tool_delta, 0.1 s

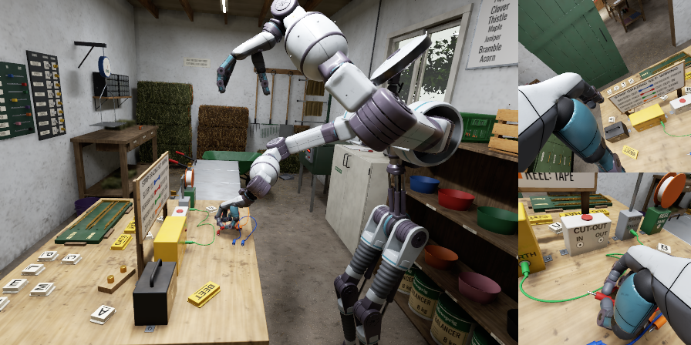R -124 599 1189, -20 92 -32, -75 6 65, 0, tips 23 44 134, 29 69 136, 9 56 78. L -46 -12 950, 0 100 0, 97 0 23, 119, tips 21 14 152, 30 -130 154, 6 -130 154. Base. Camera 643, 2 26 96, 100 -6 0

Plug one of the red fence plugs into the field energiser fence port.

R528478512499502519500t505521488i503480486m500499500 L500499500500500500500 B500500500
